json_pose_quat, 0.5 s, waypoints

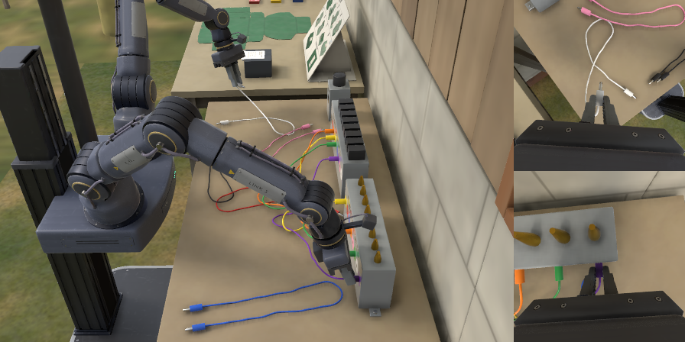R 644 -401 879, 36 0 -93, 0 -100 0, 12. L 348 471 921, 26 -23 -94, -65 -76 1, 12. Base. Camera 503 -1189 1741, -5 81 -59, 100 3 -4
{"right": {"position": [0.644, -0.401, 0.879], "rotation": [0.001, 0.984, -0.001, 0.181], "gripper": 0.012}, "left": {"position": [0.348, 0.471, 0.921], "rotation": [0.063, 0.924, -0.341, 0.162], "gripper": 0.012}, "base": [0.000, 0.000, 0.000]}

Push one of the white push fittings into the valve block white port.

{"right": {"position": [0.642, -0.401, 0.879], "rotation": [0.000, 0.984, -0.001, 0.180], "gripper": 0.000}, "left": {"position": [0.369, 0.525, 0.921], "rotation": [0.011, 0.983, -0.060, 0.173], "gripper": 0.000}}
